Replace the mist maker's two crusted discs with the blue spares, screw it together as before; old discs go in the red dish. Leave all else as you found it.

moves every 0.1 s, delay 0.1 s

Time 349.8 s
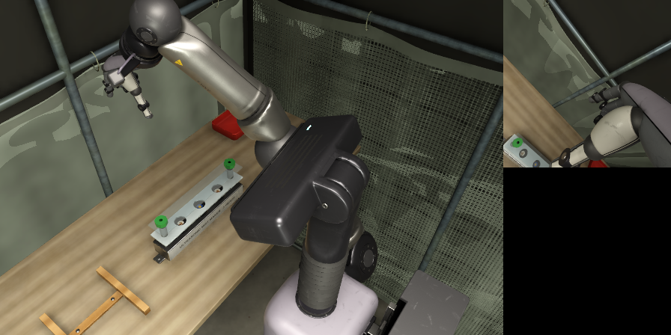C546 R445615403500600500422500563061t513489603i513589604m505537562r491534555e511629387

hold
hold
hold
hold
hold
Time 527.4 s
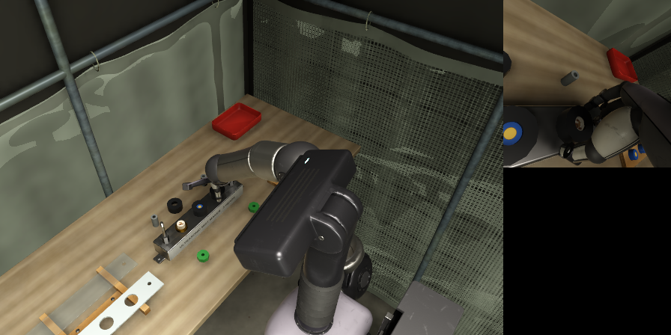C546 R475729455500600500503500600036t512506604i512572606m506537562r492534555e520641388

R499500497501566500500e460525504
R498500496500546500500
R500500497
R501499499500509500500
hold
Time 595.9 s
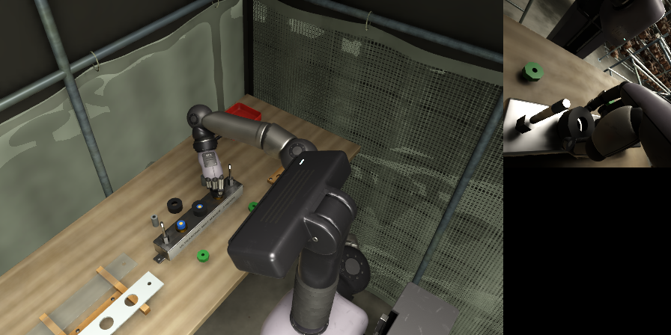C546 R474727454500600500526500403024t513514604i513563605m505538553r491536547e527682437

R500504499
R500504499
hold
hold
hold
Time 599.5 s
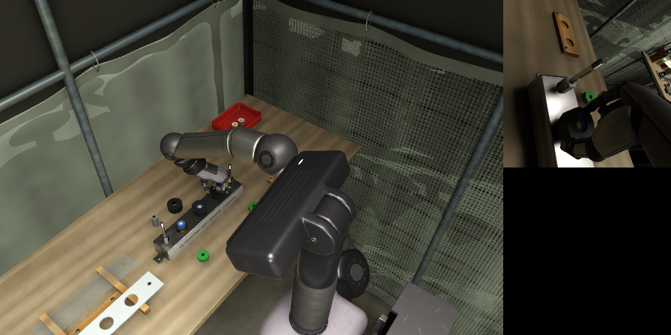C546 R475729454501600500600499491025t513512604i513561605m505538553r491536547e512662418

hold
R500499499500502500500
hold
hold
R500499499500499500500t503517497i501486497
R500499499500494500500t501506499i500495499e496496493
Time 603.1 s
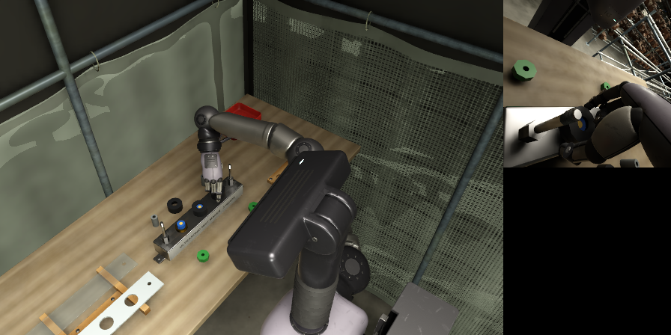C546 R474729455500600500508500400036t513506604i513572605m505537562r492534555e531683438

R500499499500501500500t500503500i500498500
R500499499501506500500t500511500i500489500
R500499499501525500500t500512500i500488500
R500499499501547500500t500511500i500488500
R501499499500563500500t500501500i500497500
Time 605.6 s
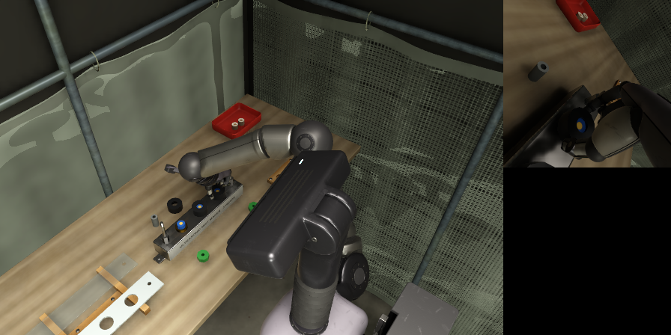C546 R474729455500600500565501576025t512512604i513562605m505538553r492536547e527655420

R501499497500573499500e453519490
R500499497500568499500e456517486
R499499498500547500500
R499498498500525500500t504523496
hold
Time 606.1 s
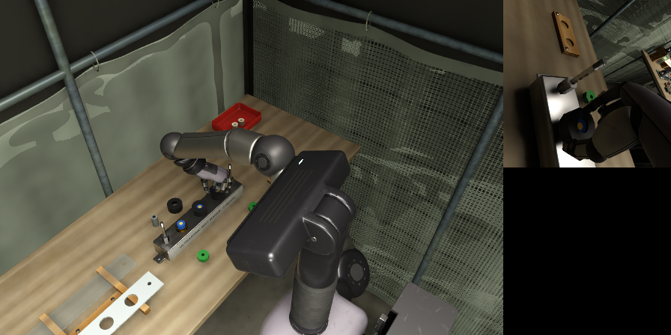C546 R475729455500600500600500490025t511513604i513562605m505538553r492536547e509662416

hold
hold
Rt503521496i502482496
R500499499500499500500t501510499i501491499e497499495
R500499498500494500500t500499500i500499500e495495491
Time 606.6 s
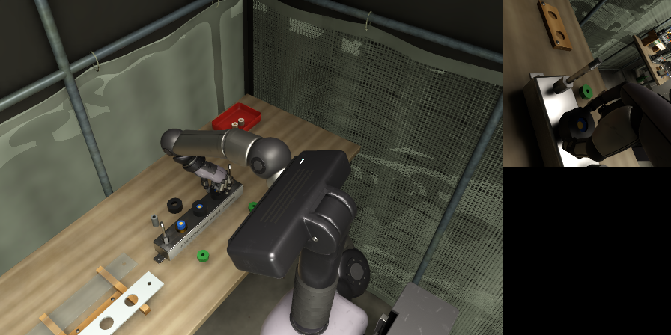C546 R474729455500600500598500482024t512514605i513563605m505538553r492536547e508663416

R500499498501475500500t500498500i500501500
R500499499501454500500t500497500i500502500
R500499499500438500500t499497500i500503500
R500498499500430500500t500493500i500507500m500499503r500499502e530468481
R501498498500428500500t500495500i500506500m500499506r500498505e541471490
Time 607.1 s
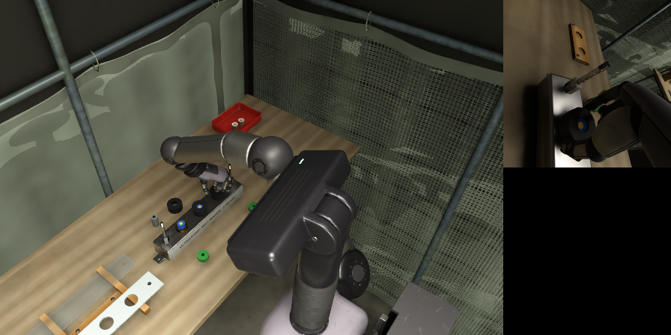C546 R474729455500600500597500523030t512510605i513566605m505538553r492536547e509656410

R500499498500427500500t501497500m500498506r500498505e550475498
R500499498500427500500m500500506r500499505
R499499498500427500500m500500504r500500504e560487508
R499499497500427500500t500501500r500500503
R499499497500427500500m500500502r500500502e568506522
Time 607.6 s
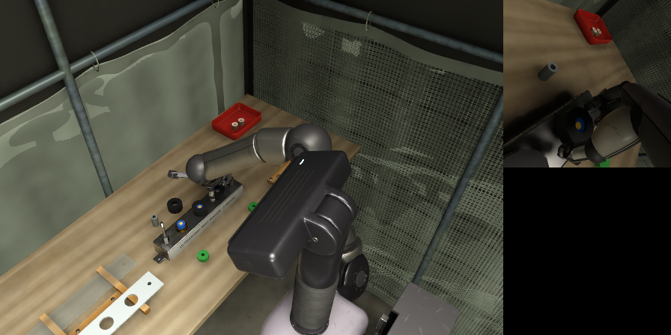C546 R475729455500600499530501595036t513506605i513572605m505536561r492534553e528646408

R499500497500428500500
R500500498501429501500
R499500499501432501500e565545539
R499499499501436501500e561568547
R498499500501438501500e549583548
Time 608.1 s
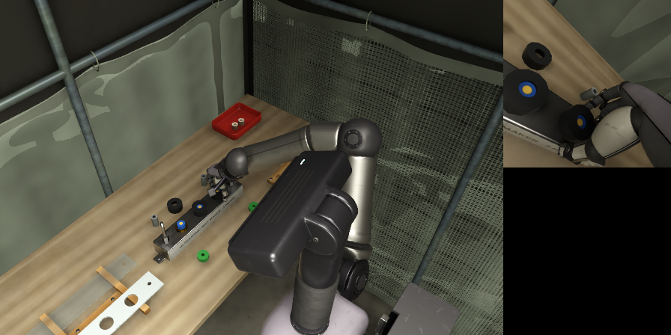C546 R475729454501600499435501576035t513506605i513572605m505536562r492534555e556653419

R500500500501439501500
R501500501500438501500
R502499500500436501500
R501499500500433501500
R500499500500429501500
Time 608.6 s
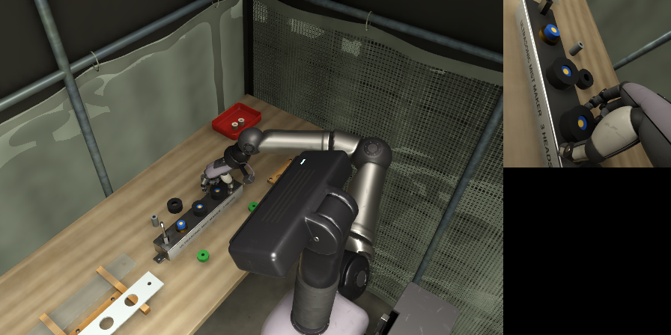C546 R474729454501600499400501499035t513506605i513572605m505536563r492534555e567680434

R499499499500427502500
R497498498500426502500
R498498497499426502500
R498499497499426501500
R499499498499430500500
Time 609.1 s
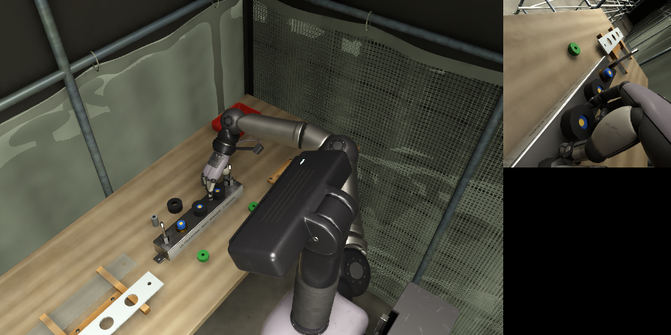C546 R475729455501600501448501415036t513506605i513572605m505536563r492534555e547681439

R499499498499450500500
R500498498499472500500
hold
hold
hold
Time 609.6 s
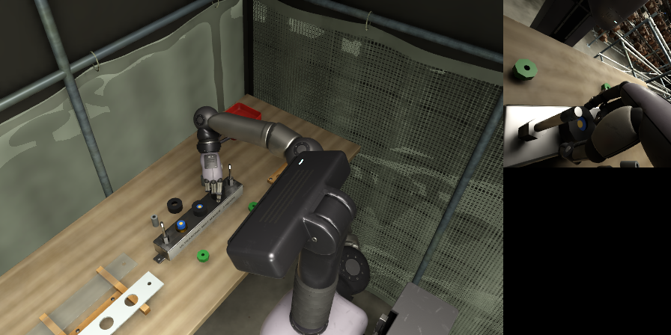C546 R474729455500600499510499401036t513506605i513572605m505536563r492534555e530682438

hold
R500500499501501500500t500507500i500492500
R500500499501506500500t500511500i500488500e507503502
R500500499501525500500t500511500i500488500
R500499499501547500500t500510500i500500499
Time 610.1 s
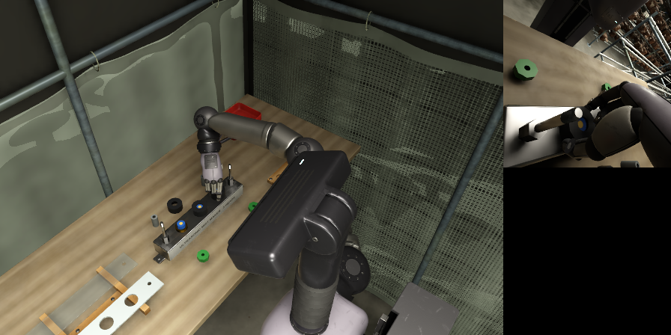C546 R474729454500600500507500400026t513513605i513566606m505536563r492534555e530682438

R501499500500563500500t501504499i501493499m500500499
R501499499500570500500t502511498i501484497m500500497r500500498
R500499498499572501500t503516496i502476495
R500499499499571501500m500500497r500500497e561503493
R500498499499558502500t503518496i503476494m500500497
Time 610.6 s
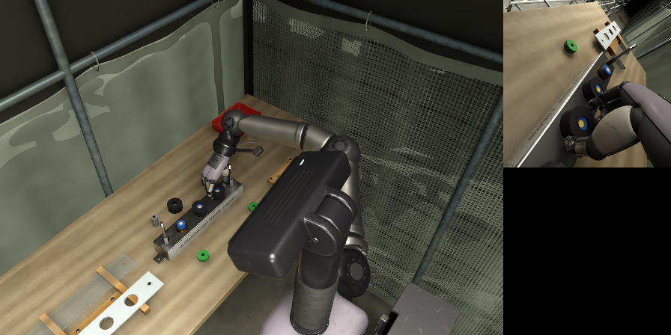C546 R474730455501600501427502431023t512515604i513565605m505536560r492534553e551681438

R500498499499542502500t502518496i503477495r500500498
R499498499500530501500m500500497r500500498
R500498499500525501500r500500498
R500499499501524500500t502515497i501481496m500500497r500500498
R500499499500524500500t502510498i500486497r500500498
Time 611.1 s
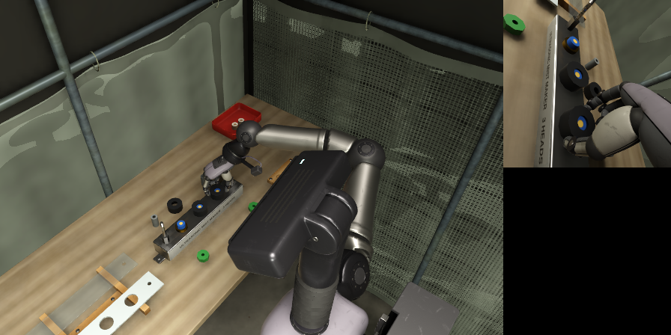C546 R474729454500600500402500481023t512515604i514565606m505537556r492534550e565681435

R500499499500532500500t502507499i499488498m500500498r500501498
R500499499500543500500t502510498i500486497m500501498e507479488
R501499499500553500500t502513498i501484497r500501499
R501499499500558500500t502516497i502482496r500501499
R501499499500561500500t501518496i502480495e471442472
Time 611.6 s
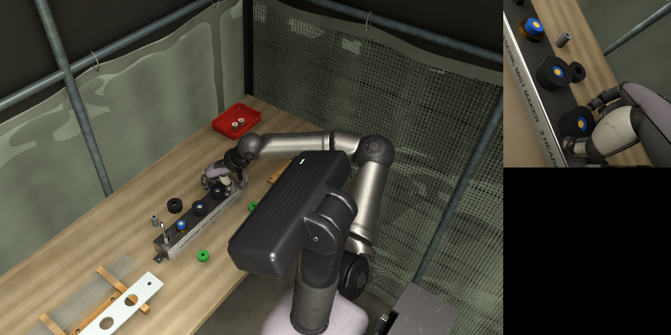C546 R474730454500600499406501535024t513514604i513565605m505537553r492535548e568675431

R501499499501565500500t501519496i502478495
R501499500501569500500r500501499e445451470
R501499500501572500500
R501499500501573500500e432474475
R501499500501574500500
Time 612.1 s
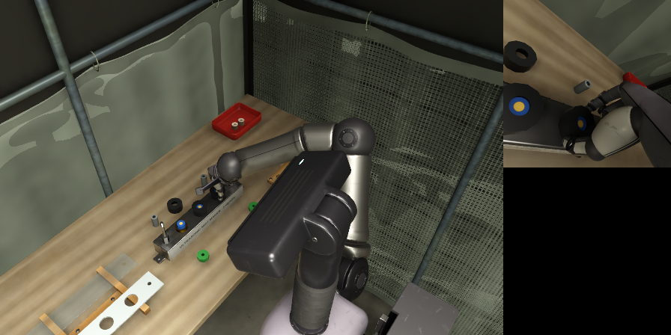C546 R474730455500600499473501596024t514514604i512564605m505538553r492536547e551653420

R501499499501574499500e432496484
R501499498501574499500
R500499498501573499500e442515495
R500499497500573499500
R500499497500573499500e456527506
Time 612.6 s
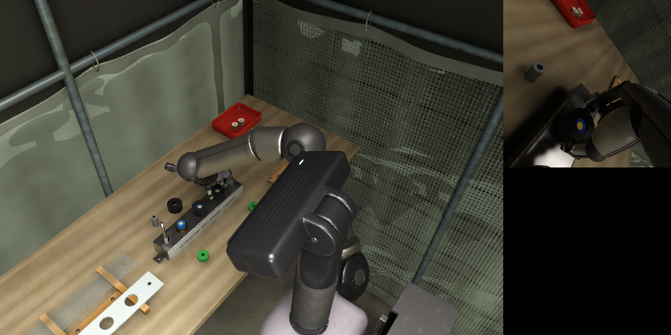C546 R474730455499600500569500572025t513512605i512562605m505538553r492536547e524651414

R500499497499573499500
R500499497499571499500e462527502
R499499497499552499500
R499499498500530500500
R499499498t504523495i503482495
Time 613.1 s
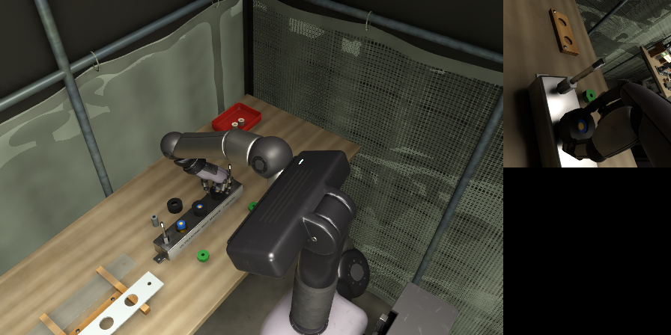C546 R475730455500600500599500488025t511513604i512562605m505538553r492536547e508661415

Rt503517497i502487497
Rt503511499i502492499
hold
Rt501506499i500495499e496500496
R500499499500498500500t500501500i500499500
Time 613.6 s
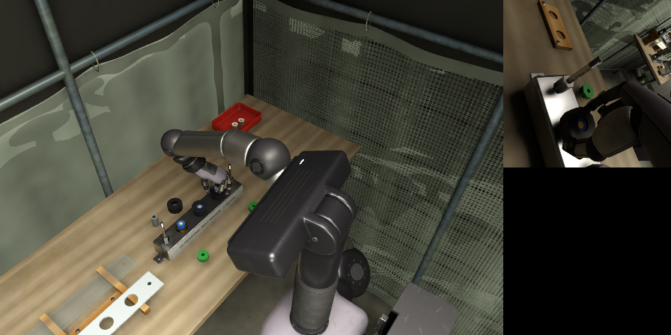C546 R474730455500600500598500482025t512513605i513564606m505538553r492536547e507662415

R500499499500488500500t499499500i499501500e495493488
R500499498500468500500t500497500i500502500
R500499498500450500500t500496500i500503500
R500498498500438500500t500493500i500507500m500500502r500499502
R500498498500434499500t501495500m500500505r500498505e529469483
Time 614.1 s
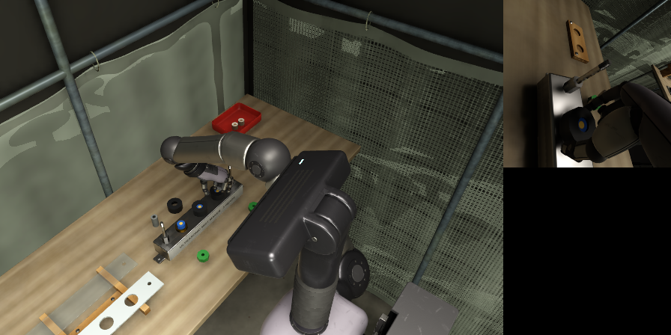C546 R474730455499600500598500519031t511509604i513567606m505538553r492536547e507658410

R501498499500433499500t501498500i500504500m500498506r500498505e538472491
R500499499500432500500m500499506r500498505e547476499
R500499499500432500500m500500505r500499504
R499499498500432500500r500500503e555486507
R499499497500432500500
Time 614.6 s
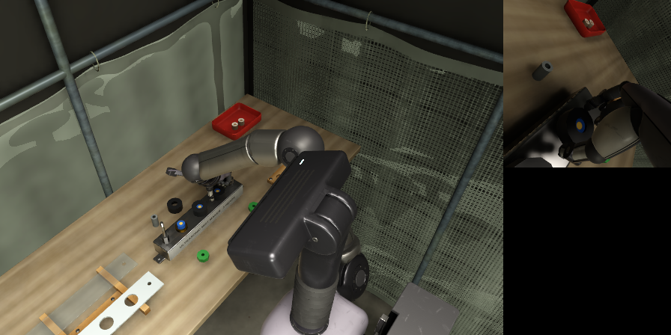C546 R475730455500600500541500591036t512506604i512572606m505536561r492533554e522647406

R499500497500432500500m500500501r500500501e562501519
R499500498500432501500
R499499498500434501500e566523532
R500499498500437501500
R500499499501439500500
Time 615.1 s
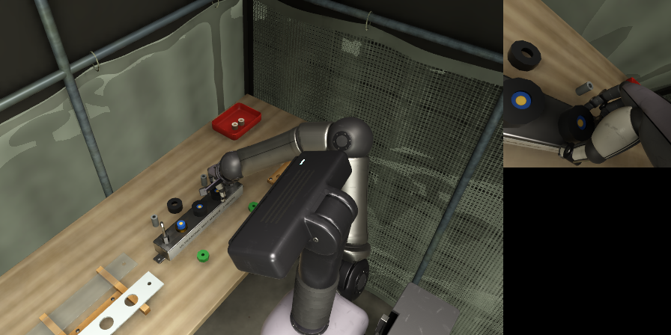C546 R474730454500600499449501586036t512506604i512572606m505537562r492533555e547648413

R499500499501440500500e554567546
R499499500501440501500e543578545
R500500501501439501500
R501500501500437501500
R501499500501435501500
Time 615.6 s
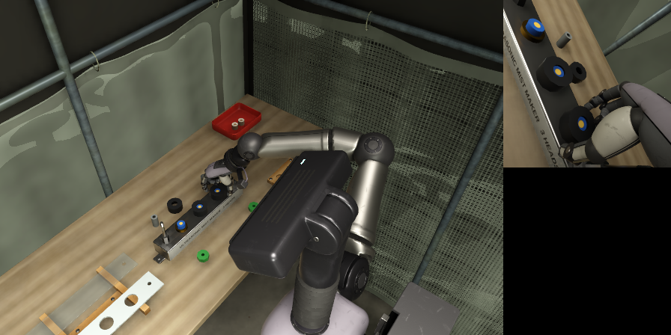C546 R474730454501600499402501518036t512506604i512572606m505537562r492533555e567672430

R500499499500433501500
R500499499500432501500
R499499499500431501500
R498499498499431502500
R498499498499431501500
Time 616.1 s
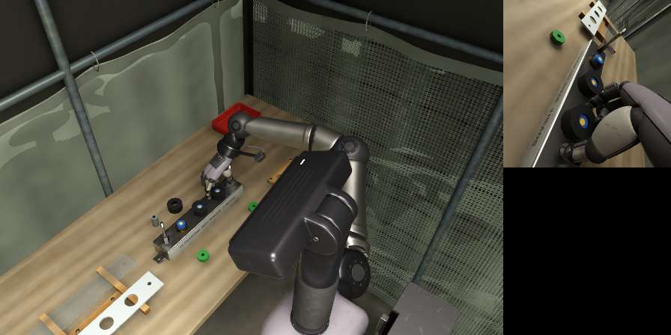C546 R475730455501600501428502431036t512506604i512572606m505537562r492533555e556681437

R499499498499431501500
R499499498500432501500
R499498498499447500500
hold
R501499498500487500500
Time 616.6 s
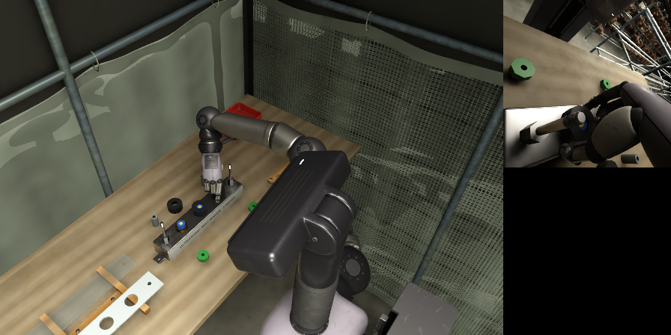C546 R474730455500600500508500400036t512506604i512572606m505537562r492533555e532682438

R501499499500496500500
R501499499
hold
hold
R500499498501501500500t500506500i500496500
R500499498501506500500t500512500i500490500
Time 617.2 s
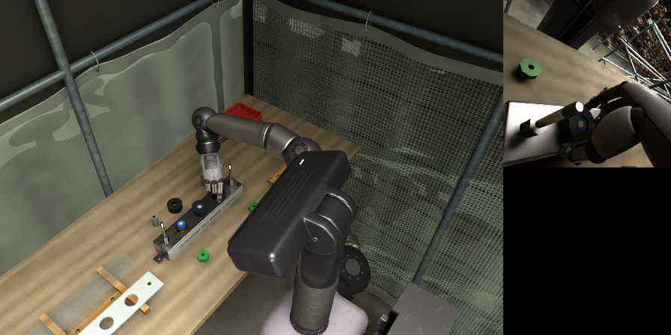C546 R474730455500600500515500401036t512506604i512572606m505537562r492533555e529682437

R500499499501524500500e522502505
R501500499500545500500t500510500i500489500
R501499499500561500500t502503500i501493499
R501499499499566501500t503513497i502482496m500500498r500501498
R500499499499555501500t504523494i504472492m500500497r500500497
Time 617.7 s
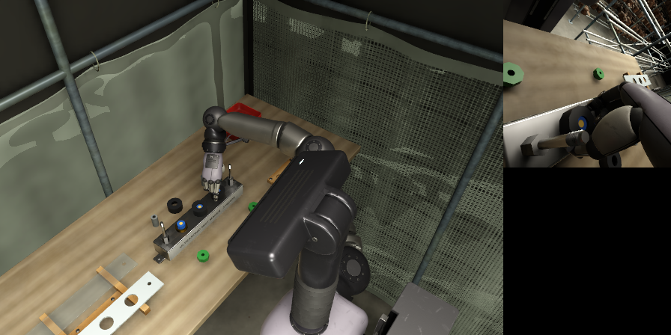C546 R474730455500600501475501403025t511514605i512566606m505537562r492533555e539682439

R500499499499542501500t504526492i504470490
R500499499499531501500t504528492i504469490m500500497r500500498
R500499499500526500500r500500498
R501499498500524500500m500500497r500500498
R502499497500525500500t509528492i494470489r500500498
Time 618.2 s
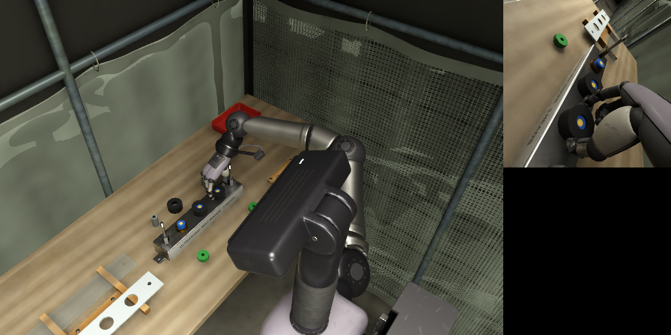C546 R474730455500600500423500436022t508516604i523563606m505537558r492534552e555681438

R502499498500538500500t513528492m500500497r500500498
R502499498500552499500t516528491i490471488r500500498e532496489
R502499496500561500500t518527491i487471487m500500498r500501498
R500499497501564501500t519528491m500501498
R500499498501563501500t513528491i499469489
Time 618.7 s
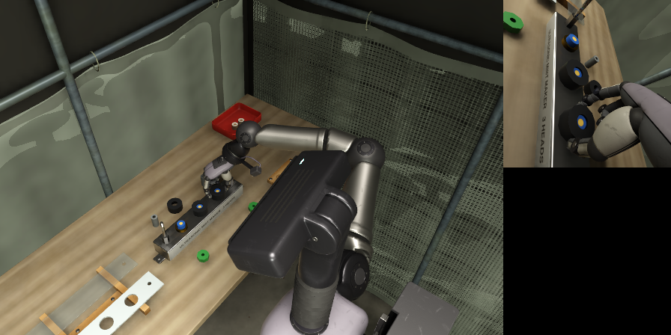C546 R474730455501600500401501488022t511516604i517564606m505537555r492534548e566680434

R501499498500561501500t504528491i504472491r500501499
R501498497500561501500t499528492
R500498497501562500500
R500499498501564500500t498528491i505472491r499501500
R500499498502567500500e433460459
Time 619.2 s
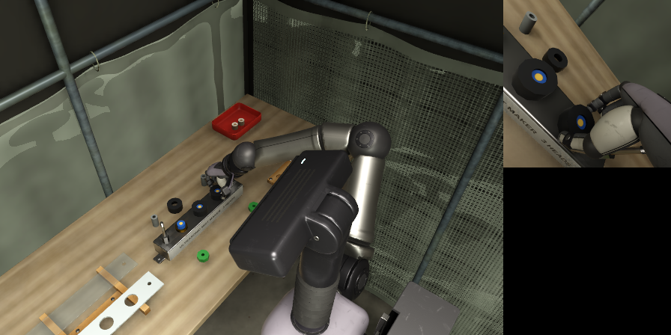C546 R474730455501600499428501569023t520516604i511564605m505538553r492536547e558656421

R500499499502569500500
R499499499502571500500t499527492i505471491
R499499499502571500500e435500481
R499499499501571499500t498528492
R499499500501568499500
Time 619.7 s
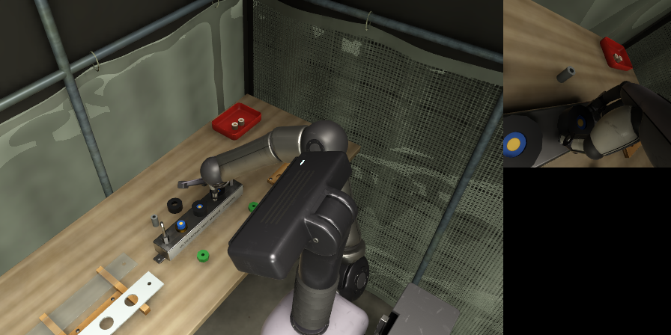C546 R474730454499600499516501599023t519515604i512564605m505538553r491536547e531645407

R499499499500561499500t498528492
R499499499500553499500
R500499499500547499500
R500499499500545499500
R500499499500544499500
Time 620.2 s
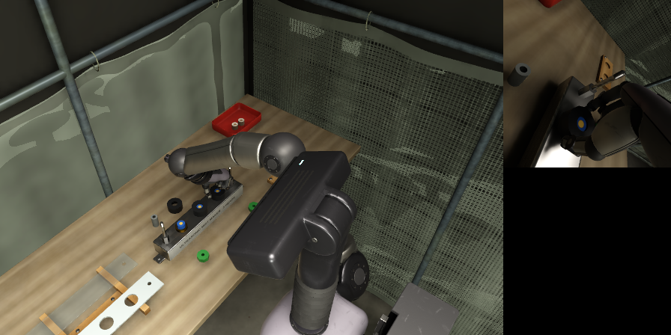C546 R474730455499600500585501553024t514514605i513563605m505538553r491536547e512652407

R500499499500544499500e483522513
R500499499500543499500
R501499499500539500500
R500499498500527500500
Rt508529491
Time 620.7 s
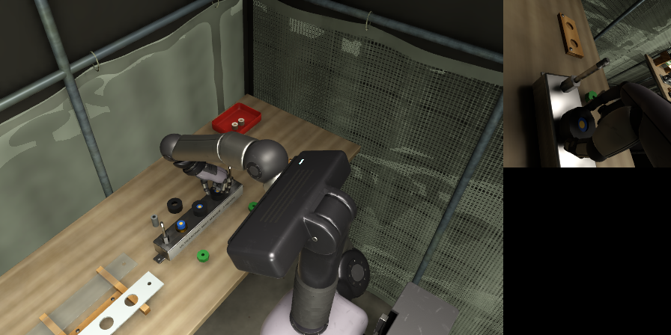C546 R474730455500600500600500495024t509514604i514563606m505538553r491536547e505660411

R500499498500496500500
hold
hold
Rt509529491
hold
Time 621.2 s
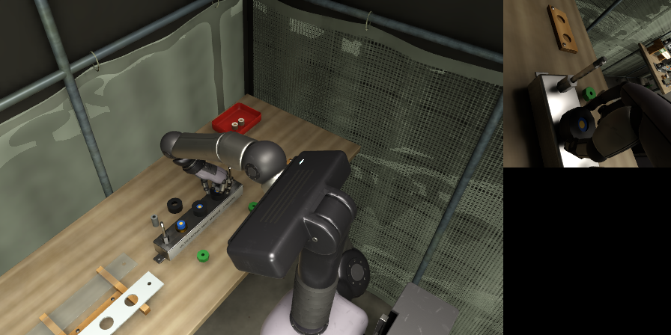C546 R474730455500600500600500490024t510514604i514563606m505538553r491536547e505661412

Rt506521496i501479495
Rt502506499i500494499
Rt500499500i500501500
Rt500498500i500502500
Rt500497500i500503500
Rt500496500i500504500
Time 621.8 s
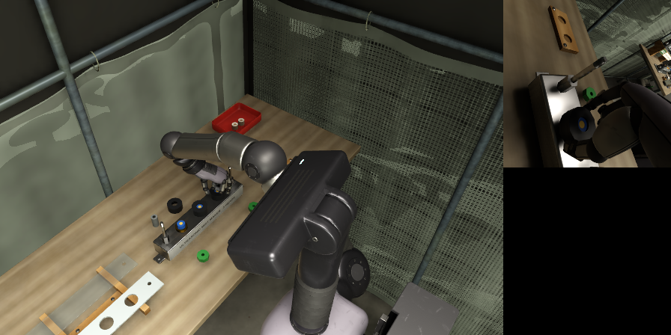C546 R474730455500600500600500491028t510512604i514566606m505538553r491536547e505661411

Rt502492500i500508500m500499504r500499504
Rt502495500i499505500m500500505r501498505
Rt502498500m500500505r501498506
Rm500500505
R500496499t501501500m500499504r500499503
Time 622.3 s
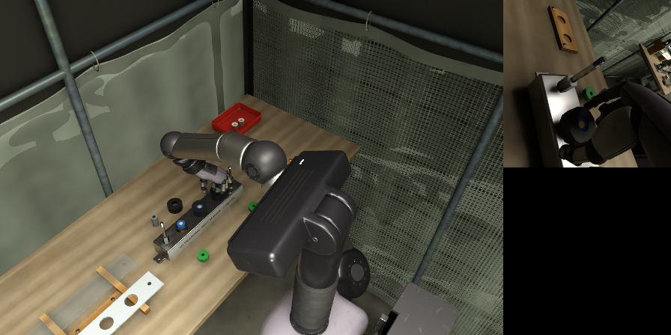C546 R474730455500600500600500491037t511506604i513572606m505537558r492534553e505661412

R500486499501499500500m500499503r500500502
R498477499501493500500m500500502
R492475498501473500500
R485479497500453500500e510479483
R479486496500437500500e515476482
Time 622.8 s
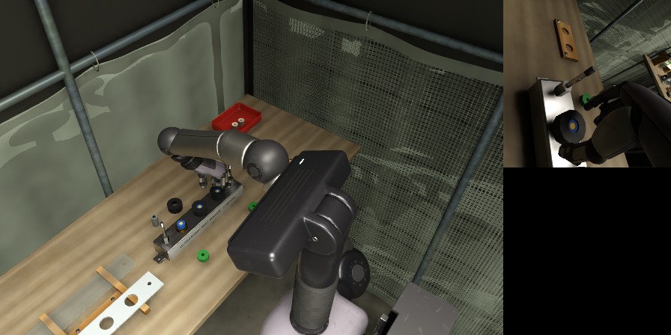C546 R473724455500600500600500506036t512506604i513572606m505537562r492534555e506658409

R475492496500431500500e521476485
R474496496501428500500e526478489
R473499496501427500500e531481496
R473500496501427500500e535485504
R474502496500427500500e537490512
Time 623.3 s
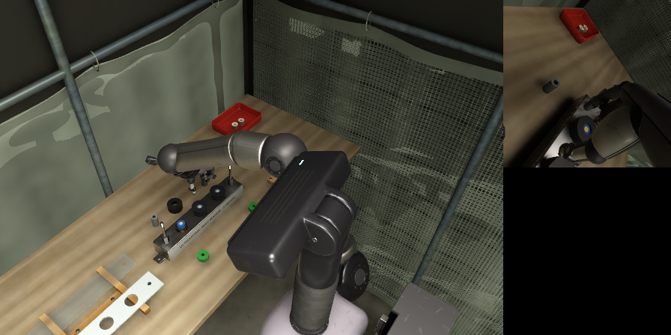C546 R463722454500600500550500587036t512506604i513572606m505537562r492534555e514649404

R474503496500427500500e539497522
R474504496500427500500e541507532
R474506496500428501500e540518542
R475508496500429501500e538532551
R477510497500431501500e533546556
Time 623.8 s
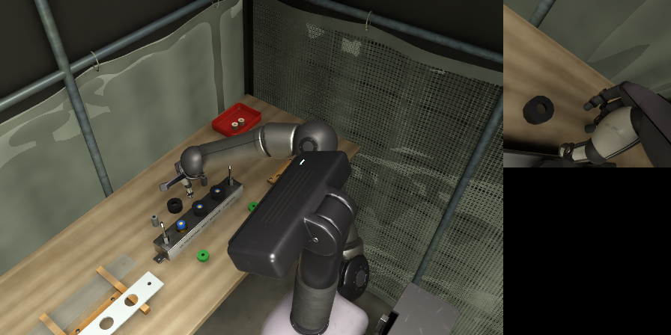C546 R452723453501600499451501587036t512506604i513572606m505537562r492534555e530649413

R480511499500434501500e526559557
R484514501500436501500e517566551
R487517502500437501500e505566542
R491518502500447502500e496555529
R494517501500462502500e493538517
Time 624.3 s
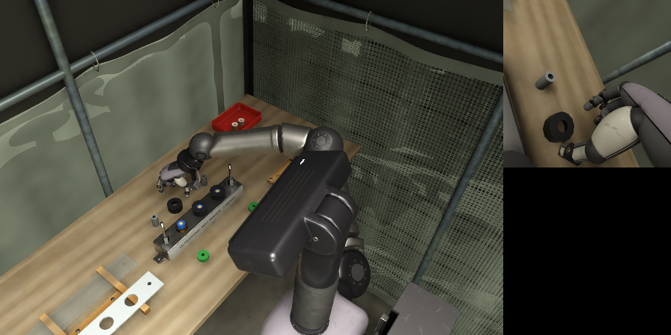C546 R444729452501600500401501512036t512506604i513572606m505537562r492534555e539671434

R497512499500478501500e496522508
hold
hold
hold
R500500499
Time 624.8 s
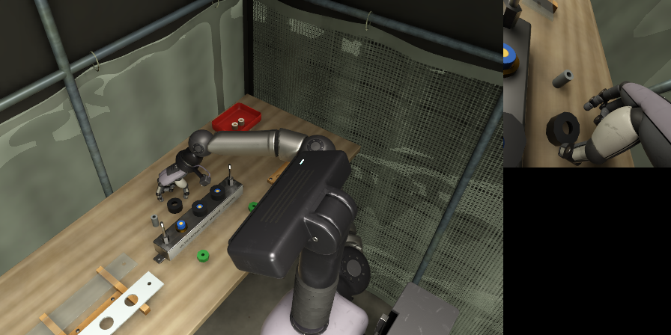C546 R443733452500600500401500486036t512506604i513572606m505537562r492534555e537681438

hold
R500502499500499500500
R500510499501495500500
R500518499501491500500
R500520499500492500500
R500517499500495500500
R500511499
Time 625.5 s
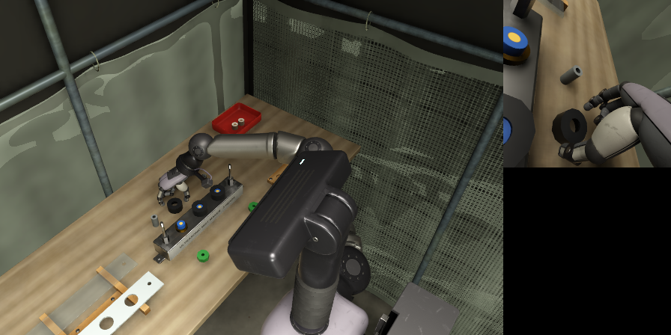C546 R443738452500600500402500479036t512506604i513572606m505537562r492534555e536684439

hold
hold
hold
hold
Rt501506500i500497499
Rt501512500i500490499
